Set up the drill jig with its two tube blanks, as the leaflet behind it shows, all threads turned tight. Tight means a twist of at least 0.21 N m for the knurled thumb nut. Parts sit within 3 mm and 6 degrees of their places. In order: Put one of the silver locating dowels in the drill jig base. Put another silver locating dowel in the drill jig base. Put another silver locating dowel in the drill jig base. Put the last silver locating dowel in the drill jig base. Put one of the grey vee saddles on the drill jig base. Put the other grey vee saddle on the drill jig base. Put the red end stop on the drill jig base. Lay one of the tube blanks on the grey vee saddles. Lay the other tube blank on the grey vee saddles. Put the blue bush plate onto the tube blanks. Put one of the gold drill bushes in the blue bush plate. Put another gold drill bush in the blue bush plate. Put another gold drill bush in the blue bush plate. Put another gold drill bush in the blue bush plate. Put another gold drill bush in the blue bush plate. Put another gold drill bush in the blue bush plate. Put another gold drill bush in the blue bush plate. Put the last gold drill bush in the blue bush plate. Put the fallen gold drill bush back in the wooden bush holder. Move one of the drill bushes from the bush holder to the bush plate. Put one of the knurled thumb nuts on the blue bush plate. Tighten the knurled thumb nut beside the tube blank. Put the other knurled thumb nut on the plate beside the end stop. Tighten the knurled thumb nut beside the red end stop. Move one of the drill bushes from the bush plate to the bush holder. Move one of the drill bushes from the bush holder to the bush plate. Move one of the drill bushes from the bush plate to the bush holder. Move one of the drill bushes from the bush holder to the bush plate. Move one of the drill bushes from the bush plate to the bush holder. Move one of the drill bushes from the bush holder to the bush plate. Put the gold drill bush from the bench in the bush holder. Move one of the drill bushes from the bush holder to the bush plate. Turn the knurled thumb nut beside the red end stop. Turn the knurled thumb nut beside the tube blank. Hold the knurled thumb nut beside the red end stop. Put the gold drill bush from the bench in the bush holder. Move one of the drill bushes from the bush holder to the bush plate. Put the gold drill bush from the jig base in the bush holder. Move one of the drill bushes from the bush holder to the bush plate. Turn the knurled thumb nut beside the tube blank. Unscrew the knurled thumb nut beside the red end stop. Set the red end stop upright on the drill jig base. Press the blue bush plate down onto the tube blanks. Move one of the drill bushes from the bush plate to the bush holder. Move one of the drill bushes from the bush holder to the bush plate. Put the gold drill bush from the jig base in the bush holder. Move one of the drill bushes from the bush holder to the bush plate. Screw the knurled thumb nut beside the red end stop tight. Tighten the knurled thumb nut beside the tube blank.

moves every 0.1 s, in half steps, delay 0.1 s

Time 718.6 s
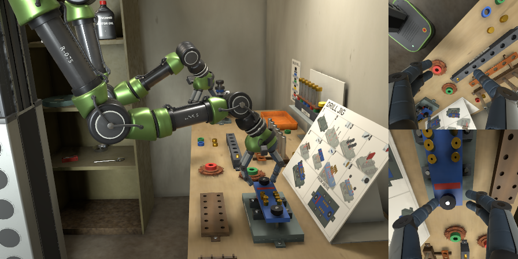C517 R544613491501600500400501498059t500459645i512535647m488536647e444556463 L508584585500600500575500566078t500548646i512453647m488453647e416563564

R487500500t500496500
R488500499
R488498499
R487498500
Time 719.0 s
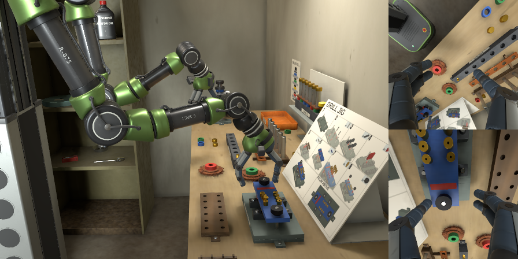C517 R543613491501600500400501498080t500450645i512547647m488547647e443557463 L508584585500600500575500566078t500548646i512453647m488453647e416563564

R482498500t500501500
R478500501
R474498515
R467498529
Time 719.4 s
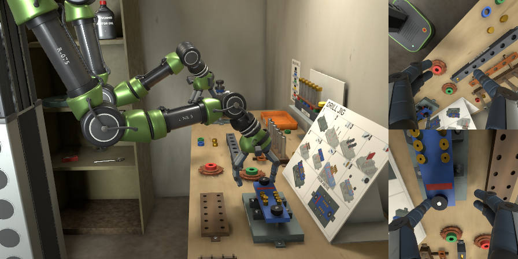C517 R540613491501600500400501498080t500450645i512547647m488547647e441558463 L508584585500600500575500566078t500548646i512453647m488453647e416563564

R454498528
R441498517t500506501
R440498491t500509501
R450500464t500512501
